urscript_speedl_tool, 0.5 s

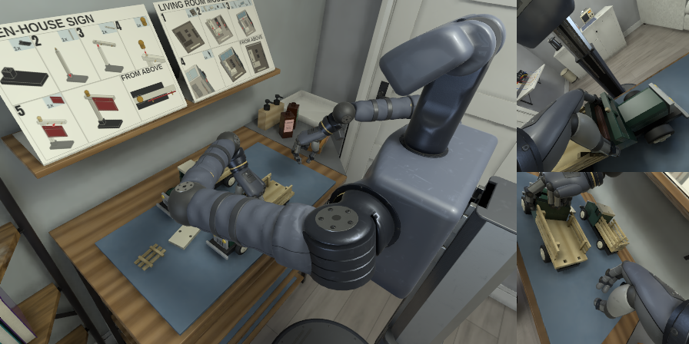R 199 670 905, 0 100 0, -99 0 11, 16, tips 14 32 124, 24 62 126, 7 62 125, -10 40 66, -21 39 59. L 0 712 682, -2 100 -6, -77 2 63, 87, tips 15 4 125, 23 -99 126, 6 -98 126, -10 -43 56, -22 -42 51. Base. Camera 820, 3 63 78, 100 -5 0

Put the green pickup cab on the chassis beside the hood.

speedl(in_tool([0.000, 0.000, 0.000, 0.00, 0.00, 0.00]), a=5) # right
rq_move(212) # right
set_thumb([0.000, 0.000, 0.000]) # right
set_index([0.000, 0.000, 0.000]) # right
set_middle([0.000, 0.000, 0.000]) # right
set_ring([0.000, 0.000, 0.000]) # right
set_little([0.000, 0.000, 0.000]) # right
speedl(in_tool([0.001, 0.000, -0.001, 0.00, 0.00, 0.00]), a=5) # left
rq_move(11) # left
set_thumb([-0.002, 0.087, -0.002]) # left
set_index([0.003, -0.032, -0.004]) # left
set_middle([-0.001, -0.042, 0.002]) # left
set_ring([0.000, 0.000, 0.000]) # left
set_little([0.000, 0.000, 0.000]) # left
set_base([0.000, 0.000, 0.000])
